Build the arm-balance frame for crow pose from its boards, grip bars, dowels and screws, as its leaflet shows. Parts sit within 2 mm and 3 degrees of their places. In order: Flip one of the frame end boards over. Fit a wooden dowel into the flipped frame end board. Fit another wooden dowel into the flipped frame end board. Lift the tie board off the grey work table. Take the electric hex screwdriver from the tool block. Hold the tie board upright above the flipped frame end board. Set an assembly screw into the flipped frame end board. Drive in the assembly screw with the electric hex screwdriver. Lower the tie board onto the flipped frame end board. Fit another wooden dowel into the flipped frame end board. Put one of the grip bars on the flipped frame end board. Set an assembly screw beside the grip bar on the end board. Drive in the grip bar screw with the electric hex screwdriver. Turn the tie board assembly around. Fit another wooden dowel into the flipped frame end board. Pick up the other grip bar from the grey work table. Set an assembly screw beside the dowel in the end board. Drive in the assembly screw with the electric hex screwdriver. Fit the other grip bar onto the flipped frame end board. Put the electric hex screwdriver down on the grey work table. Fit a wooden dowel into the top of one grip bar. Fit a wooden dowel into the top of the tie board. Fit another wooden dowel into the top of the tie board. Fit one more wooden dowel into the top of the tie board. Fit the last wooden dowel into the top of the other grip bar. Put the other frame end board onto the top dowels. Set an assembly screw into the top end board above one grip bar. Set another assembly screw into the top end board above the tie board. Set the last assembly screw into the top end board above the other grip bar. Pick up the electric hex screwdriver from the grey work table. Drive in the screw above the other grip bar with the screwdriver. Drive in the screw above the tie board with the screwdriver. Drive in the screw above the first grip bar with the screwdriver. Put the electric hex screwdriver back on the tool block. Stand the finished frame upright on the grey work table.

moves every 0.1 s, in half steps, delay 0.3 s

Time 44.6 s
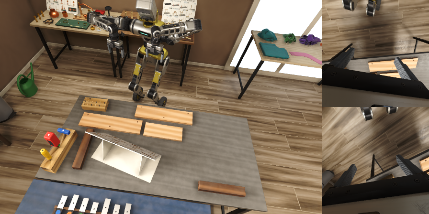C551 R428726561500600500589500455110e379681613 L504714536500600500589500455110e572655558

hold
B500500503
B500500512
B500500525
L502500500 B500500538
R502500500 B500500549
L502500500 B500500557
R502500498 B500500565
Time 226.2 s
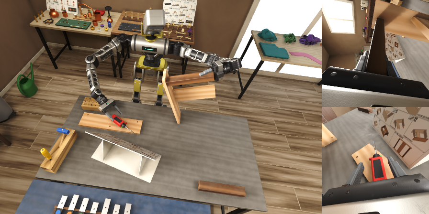C551 R442770437569550447439500421066e386727534 L569675446409532474534594495036e609698520

R508540495
R504526498
R500508498500500502500
hold
hold
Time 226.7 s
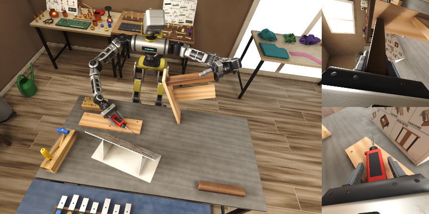C551 R444782435569550447439500421066e391734532 L569675446409532474534594495036e609698520

R500500500500500500460
R500500500500500500460
R500500500500500500460
R500500500500500500490
R502494500500500500490
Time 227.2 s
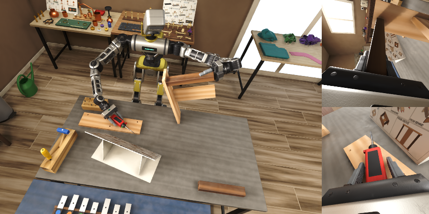C551 R444783435568550447439500421045e392735532 L569675446409532474534594495036e609698520

R502472502500500498490
R506442503500498496500e480466504
R515422513497490494500 L500500502
R528412522495482490500
R537408529495480486500
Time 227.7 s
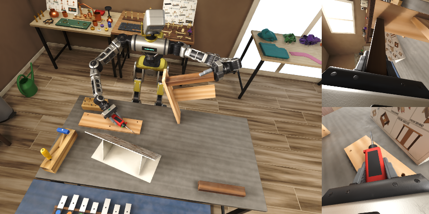C551 R444781435569550447439500421042e391734532 L569675446409532474534594495036e609698520

R541404531493478485500
R541404533493476485500
R541404533493476485500e494476499
R541404535493476485500e497478494
R539406535495476484500
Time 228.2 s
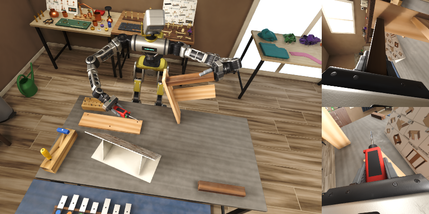C551 R452758441580541457452502413042e386726533 L569675446409532474534594495036e609698520

R539406535495476484500e507496491
R539404533493478485500e511498487
R541408533493478485500e517502482
R541414531495480486500e520502480
R542436518497486490500
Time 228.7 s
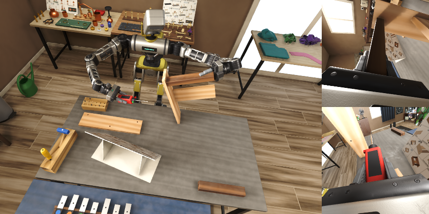C551 R463732450593527474473502404042e386722532 L569675446409532474534594495036e608698520

R541460506497492494500
R526482500
R508494499
hold
hold
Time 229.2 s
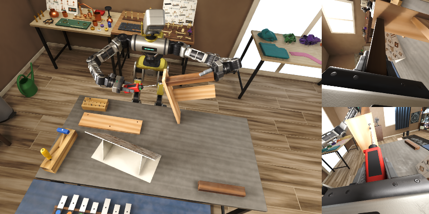C551 R474713456598517488488500401042e391721527 L569675446409532474534594495036e609698520

hold
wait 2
R508496499
R516494499
R514494499
R508496499
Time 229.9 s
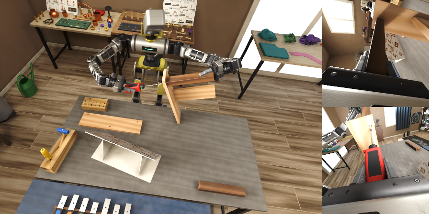C551 R475712456598516488488500401042e392721526 L569675446409532474534594495036e609698520

R506496499
R506496499
R508496499
R510494499
R514494499
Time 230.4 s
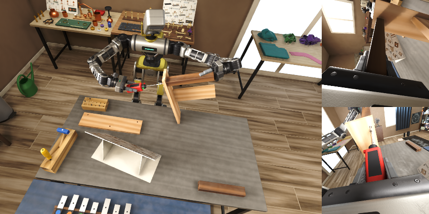C551 R478712456598516488488500401042e393721525 L569675446409532474534594495036e609698520

R514494499
R514494501
R512494501
R512494503
R514494503
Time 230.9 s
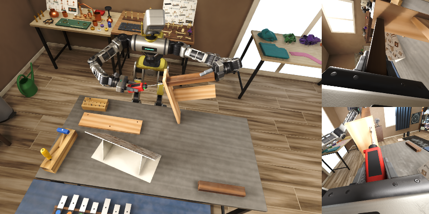C551 R480711455598516488488500401042e394720524 L570675446409531474534594495036e609698520

R514494503
R514494503
R514494503
R516494503
hold
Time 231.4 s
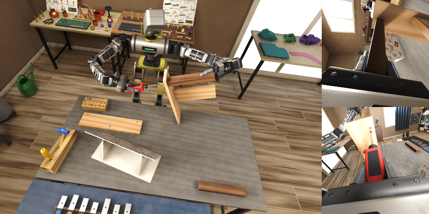C551 R480710455598516487487499401042e394720524 L571675446409531473534594496036e609698520

hold
hold
R512496503
hold
hold
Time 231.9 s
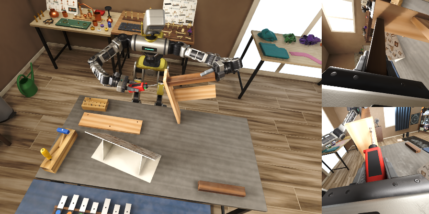C551 R481710455598516487487499401042e395720524 L571675446409531473534594496036e609698520

R512496503
R514496503
R514494503
hold
R514494503
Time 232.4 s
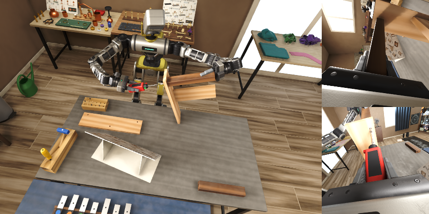C551 R481710455598516487487498401042e395720523 L570675446409532473534594496036e609698520

hold
R514494503
R516494503
hold
R516494503
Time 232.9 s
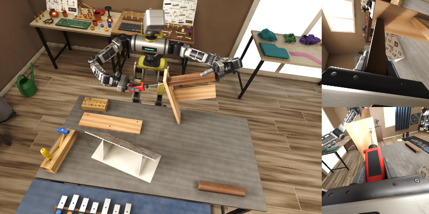C551 R481710455598517487487498401042e395720523 L571675446409532473534594497036e609698520

hold
R516494503
hold
R516494503
R516494503
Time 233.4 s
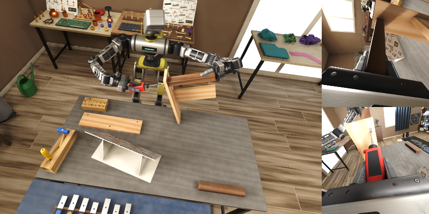C551 R482709455598517487487498401042e395720523 L571675446409532473534594497036e609698520

R516494503
R516492503
R516492505
R518492504
hold
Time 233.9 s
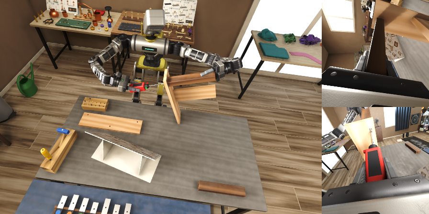C551 R482709454598517487487498401042e396720523 L571675446409532473534594497036e609698520

hold
R518492502
hold
R518492504
hold
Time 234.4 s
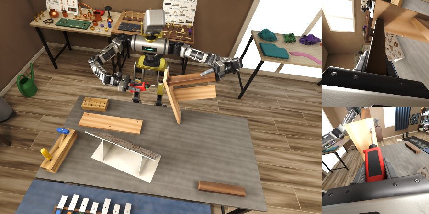C551 R483709454598517487487498401042e396719523 L571675446409532473534594498036e609698520

R518492504
hold
R518492504
R518492504
R518492504
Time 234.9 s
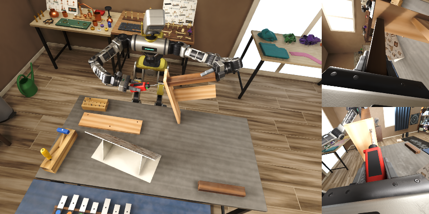C551 R484709454598517487487497401042e396719522 L571675446409532473534594498036e609698520

R518492504
R518492504
R518492504
R518492504
R518492504
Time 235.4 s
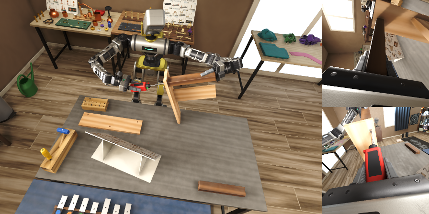C551 R484708454598517486487497401042e396719522 L571675446409532473534594498036e609698520

R518492504
R520492504
hold
R518490504
R518490504
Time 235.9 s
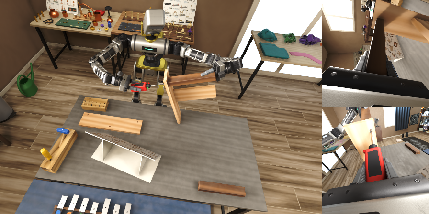C551 R485708454598517486487497401042e397719522 L571675446409532473533594498036e609698520

hold
R521492506
hold
R521492506
hold
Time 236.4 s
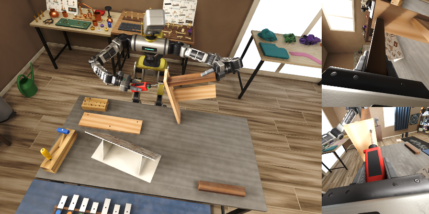C551 R485708454597518486487496401042e397718521 L571675446409532473533594499036e609698520

R520490504
hold
R521490506
hold
hold
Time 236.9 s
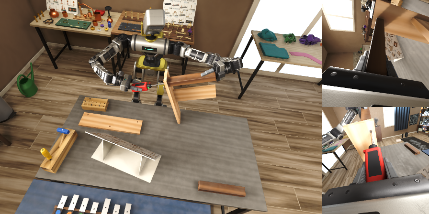C551 R486708454597518486486496401042e397718521 L571675446409532473533594499036e609698520

R519492506
hold
hold
hold
R517492507
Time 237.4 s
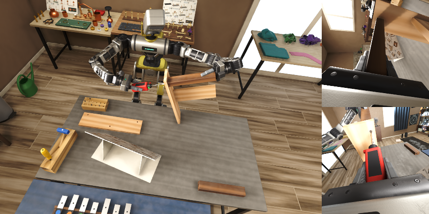C551 R487707454597518486486496401042e397718521 L571675446409532473534594499036e609698521

hold
hold
hold
hold
hold
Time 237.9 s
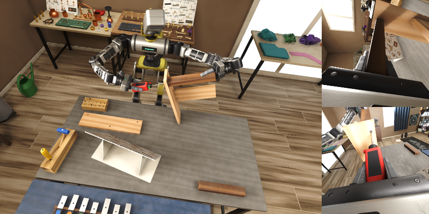C551 R487707454597518485486496401042e398718521 L571676446409532473534594499036e609698520

R511494507506496495500
R505496508504498496500
R493502509504498496500
R479506508
R466510507
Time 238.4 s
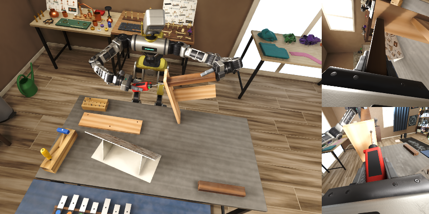C551 R487707454597518484485494401042e397718521 L571675446409532473534594499036e609698520

R460514503e481504516
R460514502
R458520498510500499500 L514502499
R457546486508510505500 L488500501494498501500
R454576474507520511500 L454498502495500492500
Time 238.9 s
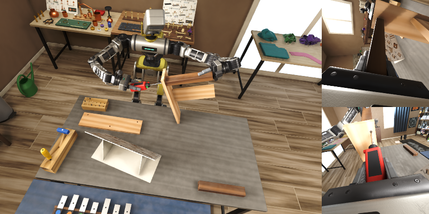C551 R483709456597516485486492401042e395720524 L567675447409534476536593496036e608697519

R445596467507524513500 L424496507493500485500
R445598465509524515500 L403498511492502481500
R445596467509524515500 L395502513492502479500
R445594467507524515500e485508517 L395506513492504479500e482484483
R445596467507524515500e489508515 L395512511492504479500e476480480
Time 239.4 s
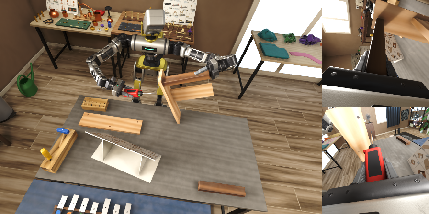C551 R471725451594524475474498403042e389724529 L560674448412540474542591497036e608697519

R443594467507526515500e495512510 L395516511492504479500e470480475
R443596469509526515500e499514508 L397520513492504479500e466482473
R445594471509524515500e504514502 L399524513492504479500e461480471
R454590474507520511500e510518499 L401528513492504479500e455480472
R464584481505516510500 L403532513494504478500e451478472
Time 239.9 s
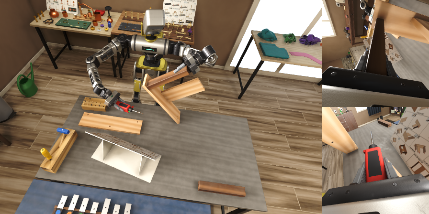C551 R455751442581540457453501412042e387727533 L531677451424559473563578494036e601691514

R479576490503510506500 L405538512494504478500
R494564497 L407542512494504478500
R500538498 L409546512494504478500
R502510500 L411548512494504480500
L415552512494504480500
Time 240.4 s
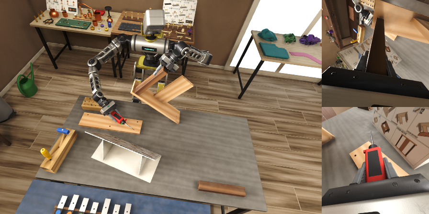C551 R444776436568550447439500421042e389733533 L504686455441575471580560492036e587684505

L416556509494504480500e424488483
L418560509494504480500e418490485
L422562509496504480500e415498487
L427566510496504480500e415506491
L429568510496504480500e411512496
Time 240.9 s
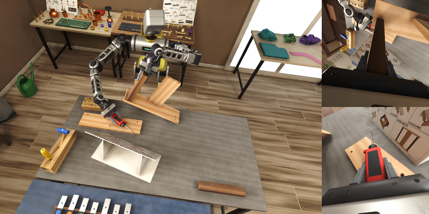C551 R444781435568550447438500421042e391736533 L480701458461586468592538490036e566679499

L430572508496506480500e410518500
L436572508496504480500e412522504
L447562509497506484500e426524506
L461548507499506488500e445520509
L470534505499504492500
